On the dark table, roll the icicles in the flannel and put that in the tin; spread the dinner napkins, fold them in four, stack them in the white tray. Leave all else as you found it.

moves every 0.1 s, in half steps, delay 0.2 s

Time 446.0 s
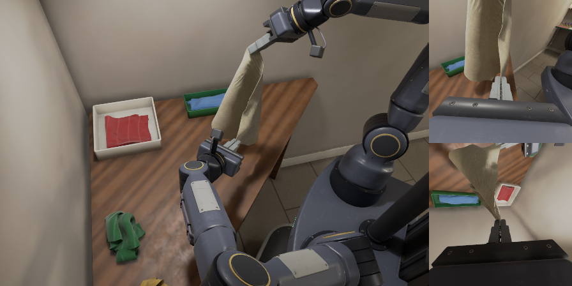C552 R527615417436575517434457438002e643579410 L521669385546541578586500449002e512610272

R517510497477524488500 L489478465481500511500
R516512496477522488500 L490478466481500511500
R516514496474522487500 L492476465479500512500
R517512497474522487500 L492476465479500512500
R517512497477522488500 L492474470482500513500
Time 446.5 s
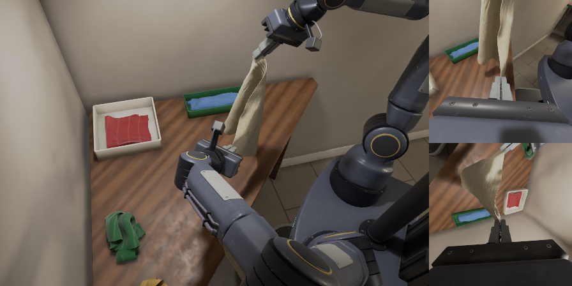C552 R531619416449586509417455468002e639579412 L518663374540562568587499450002e530593272

R518512495477522488500 L492472470482500513500
R518512495477522488500 L493472472481500511500
R518514495477522488500 L494470473479500512500
R518514495480522486500 L495468475479500512500
R518514495484524484500 L495464475479500512500
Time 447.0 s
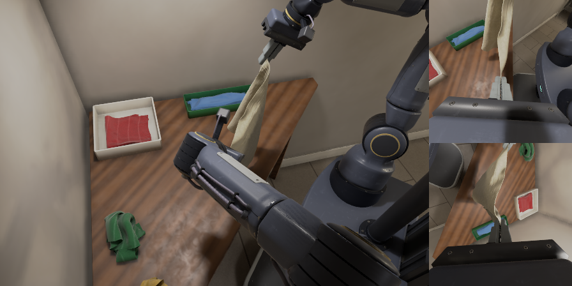C552 R536623415461592499408461496002e636579414 L515655366532577555587500450002e542585274

R519514494486526483500 L497460474477500513500
R521514493486528480500 L498458476476500514500
R521516493486528480500 L500456479476500514500
R518516492487526482500 L499454482476500514500
R521514493487526482500 L501454481477500513500
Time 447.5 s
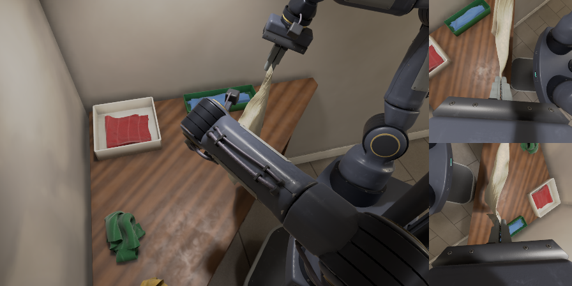C552 R540627414476597493405479524002e632579416 L514644359521591537587500451002e548582275

R521514493487526482500 L502454483477500513500
R518514492487524482500 L502458483477500513500
R515510494490520487500 L500468488483500510500
R511508496494514490500 L502478492488500507500
R506504499497506495500 L504490495
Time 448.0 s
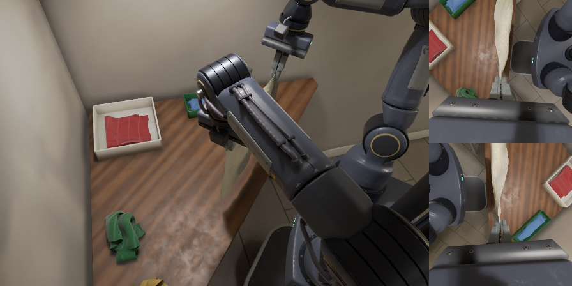C552 R545631412490598486412497547002e629580417 L513633355510598518587500451002e548582278

R502500499 L501496497
hold
hold
hold
hold
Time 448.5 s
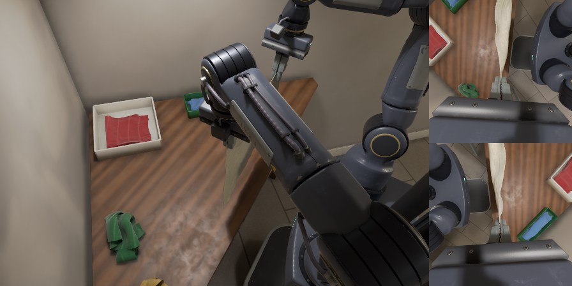C552 R545632412492599485413500549002e629580417 L513632354508598515587500451002e547582278

hold
hold
hold
hold
hold
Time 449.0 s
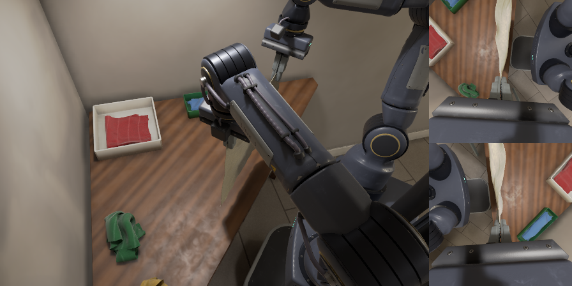C552 R545632412491599485413500549002e629580417 L513632354509598515587500451002e547582278

hold
hold
hold
hold
hold
hold
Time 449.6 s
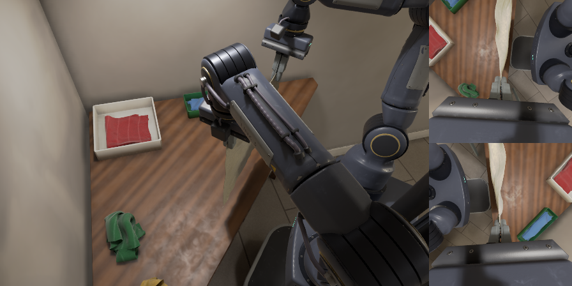C552 R545632412491599485413500549002e629580417 L513632354509598515587500451002e547582278

hold
hold
hold
R505500497 L505500497
R517502490 L517502490
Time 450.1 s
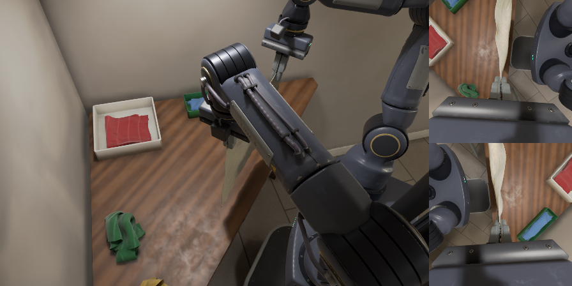C552 R545632412491599485413500549002e629580417 L513632354509598515587500451002e547582278

R534504483 L533506481498500501500
R555510471502500499500 L553510468
R569516463503500498500 L567514460497500502500
R573524459503500498500 L572524457
R569538463503500498500 L567538460496500500500
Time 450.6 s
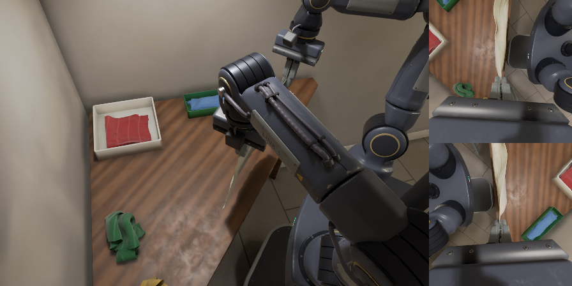C552 R554634407492599486413500549002e636579414 L522634349508599514587500451002e556580275

R555562471 L554562470
R535580480 L537580479
R517592490 L517592490
R507596496 L505596497
R502596499 L501596497
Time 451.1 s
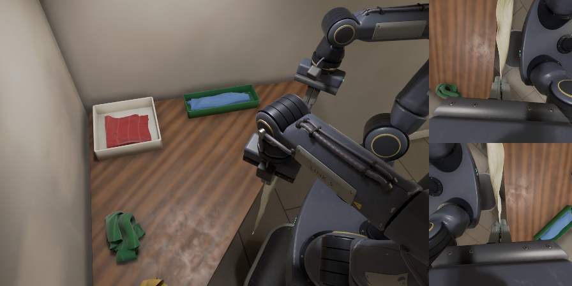C552 R569650399493599488413500549002e650580406 L536650341507599512587499451002e576579271

R502596499 L501596497
R498598501 L498598501
R495596503499502498500 L495596503500500500500
R488584507497502490500 L488584507495500491500
R483574510492500482500 L483574510488500484500e360538533
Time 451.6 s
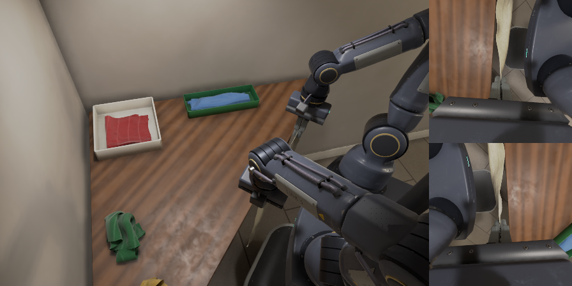C552 R568680399494599487413501549002e637579413 L536680341508599512587499451002e558580274

R474568515488500475500e383532573 L476568514485500477500
R470562517485500469500 L470562517482498471500
R469554518485500469500 L467554519480498472500
R466550521485502469500 L465550520481500474500
R459546525491502475500 L460544523484500479500
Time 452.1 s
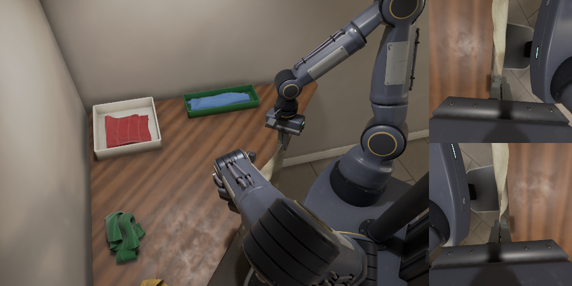C552 R562697403515596477416524548002e612586428 L529697345528596499585475453002e528591283

R453538526496502484500 L453538526489498488500
R446530530501504490500 L446530530493496495500
R441524533504504495500 L441524533493496499500
R439520534505504497500 L439520534495496503500
R437518535505504497500 L437520535495496503500
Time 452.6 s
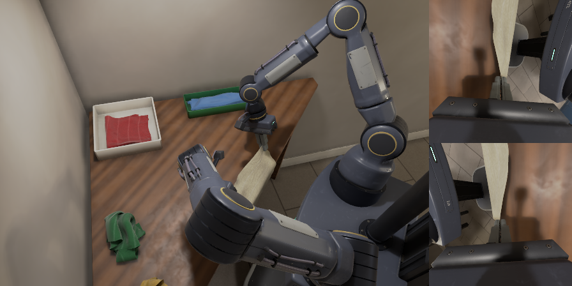C552 R549708411531591471423542548002e589601438 L516708352541590488581458459002e508608297

R437516535505504497500 L437518535495496503500
R437514535506502499500 L437514535496498505500
R441512533505502502500 L441512533499498507500
R444510531506502506500 L443510534502498508500
R444508531507502508500 L444508531503498510500
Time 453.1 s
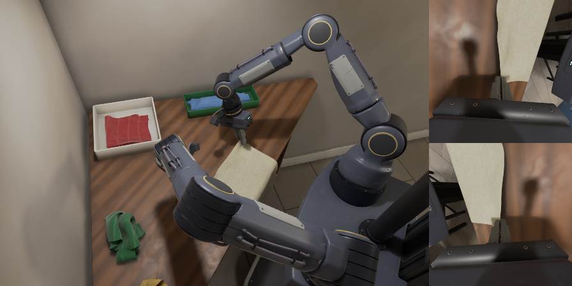C552 R531713421533591475426541552002e576612438 L498713362539591485583458463002e502618308

R444506531507502508500 L444506531503498510500
R444506531507502508500 L444506531503498510500
R444506531507502508500 L445506533503498510500
R442506532507502508500 L444506531503498510500
R444506531507502508500 L446506530503498510500
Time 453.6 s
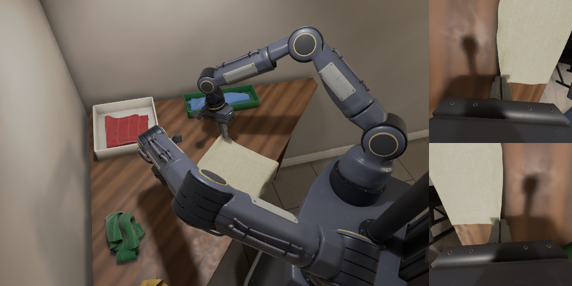C552 R513716431526594480424533556002e567622436 L481716373531594488587467464002e500627319

R448506529507502508500 L448504529503498510500
R455504526506502506500 L453504526502500508500
R462504522 L462504522
R470506517 L470506517
R477504513501500502500 L476506514
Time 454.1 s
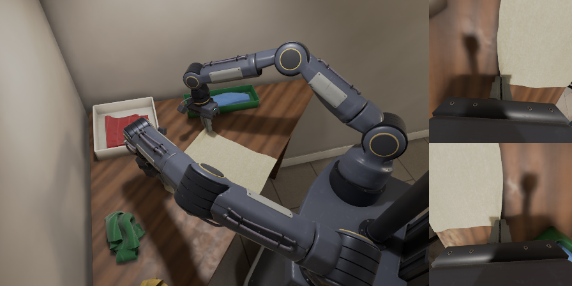C552 R499718438521596484424526559002e559633433 L467718380525596490589473464002e500637328

R481504511 L479504512
R490502506 L490504506
R498500501
hold
hold
